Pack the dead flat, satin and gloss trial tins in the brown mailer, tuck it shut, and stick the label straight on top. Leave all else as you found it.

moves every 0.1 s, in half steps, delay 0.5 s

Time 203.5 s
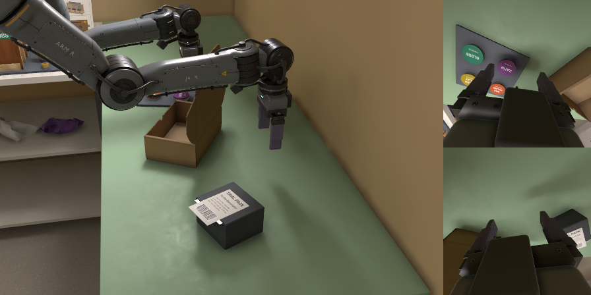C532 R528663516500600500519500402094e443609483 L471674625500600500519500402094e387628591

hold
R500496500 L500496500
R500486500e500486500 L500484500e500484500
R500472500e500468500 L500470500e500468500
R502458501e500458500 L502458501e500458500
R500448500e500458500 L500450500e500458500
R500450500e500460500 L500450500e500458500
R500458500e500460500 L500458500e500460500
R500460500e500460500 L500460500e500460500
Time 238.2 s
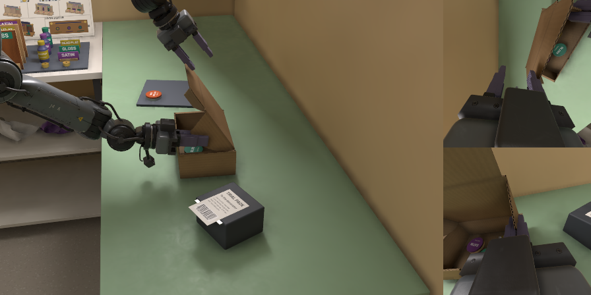C532 R488667520597516516517498401006e383600471 L484627554558581508420559489048e413574623

L507556500497498518500
L516550501497498518496
L520542502497500515500
L522536503498500513488
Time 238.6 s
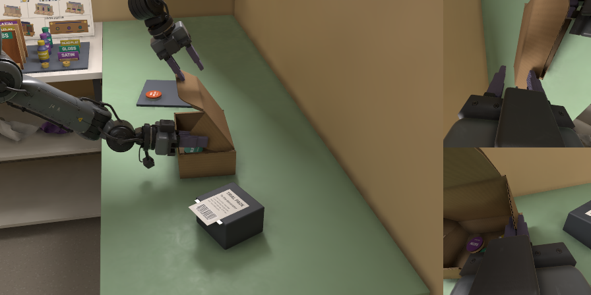C532 R488667520597516516517498401006e383600471 L477636553548588506413548488048e408580618

L522530503499500512500
R500498500500500500514 L522524503498500510483
L517524504498500510500
L512522504499498509500
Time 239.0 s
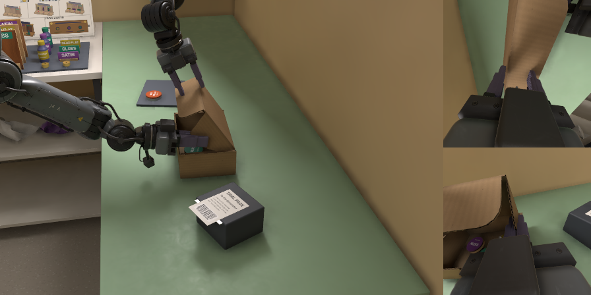C532 R488667520597516516517498401006e383600471 L478648553534594505407535487048e411581614

L508516503
L503510502
hold
hold
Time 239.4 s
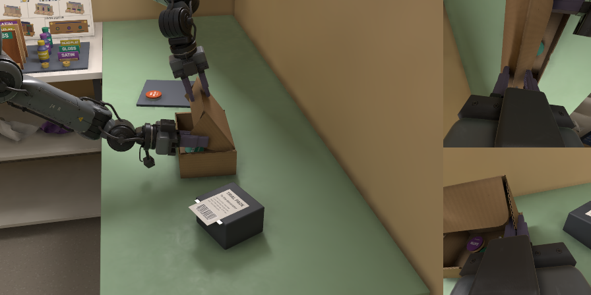C532 R488667520597516516517498401006e383600471 L483653553526596503404526487031e415579609

hold
hold
R452492491
R412484480500500500514 L499508502501500498500
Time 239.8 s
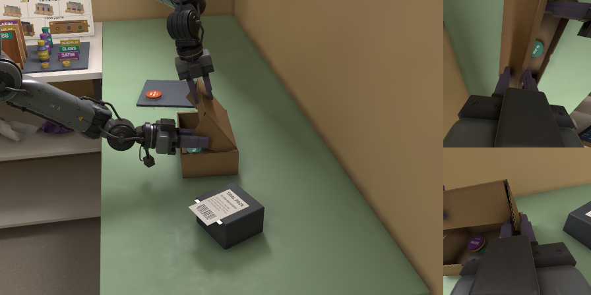C532 R488667520597516516516498401020e383600471 L485655554522597503403523487030e417579607

R405480458 L490518500503500485500
R432476437500500497500 L484526499505498472500
R465478421498498496500 L480528498503498468500
R493482417493496495500e486488419 L481530496503500468500
R505488433484490491500 L482530497504500466500
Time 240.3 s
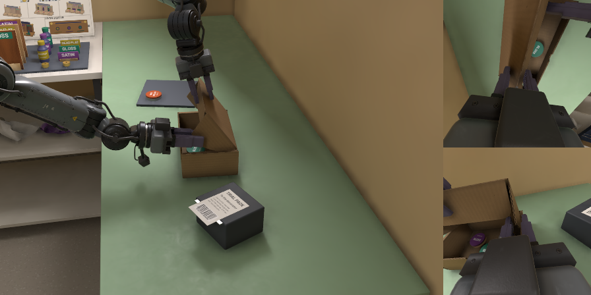C532 R482666519597516516517498401020e380600469 L486655554523597503403523487030e417579607

R506494453476484486500 L484530499504500466500
R505498465473482483500 L484530499503500468500
R507500466473482483500 L486532500503500468500
R506502463472484485500 L487534501504500466500
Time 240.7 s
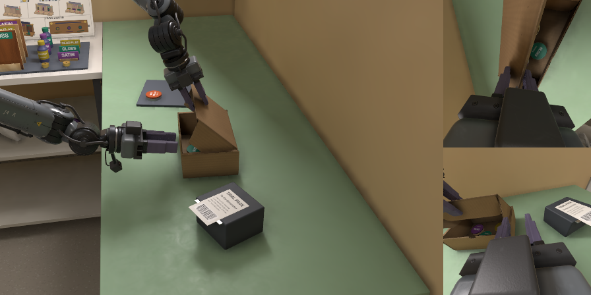C532 R469661505597515517518497402034e365597455 L482660553541591506410542488030e412579615

R506502463472484485500 L490530503503500471500
R506502463472482485500 L493516503502500494500
R508504461472482485500 L496502502499500519504
R508502461473482483500 L496498502495502531500
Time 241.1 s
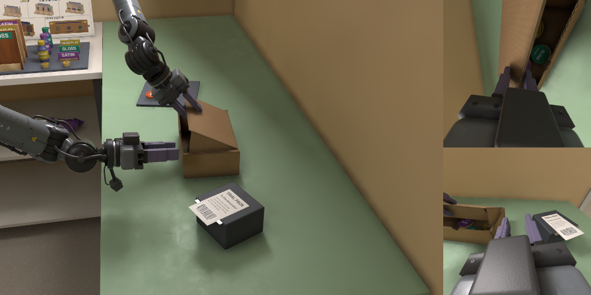C532 R470660495596509526528477407034e368595441 L479667552563577509423563489030e416574619

R506504463474482484500 L496498502494500533512
R506504463473482486500 L493500503494500533500e466516517
R508504461472482485500 L490500500495500531522
R505504462472482485500 L490500500495500531500
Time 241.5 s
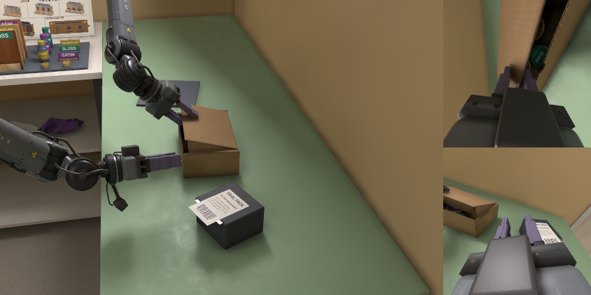C532 R472660486593505537535453419034e374593431 L477671552571569510431572491030e422573611

R508504461472482485500 L488502499497500532514
R506504460473482483500 L484504499496500534500
R506506460473482483500 L485502497495500531504
R506506463472482485500 L485506497497500518500
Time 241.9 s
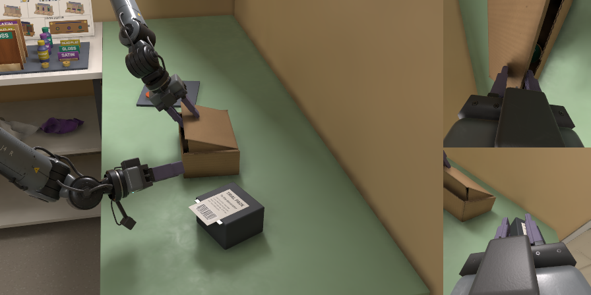C532 R473661478587504549539433436034e380590422 L475671553553585507416553489046e414576618

R505506462473482486500 L490510498
R503506461473482486500 L491518499
R505506462472482485500 L493524500
R506506460472482485500 L494528498
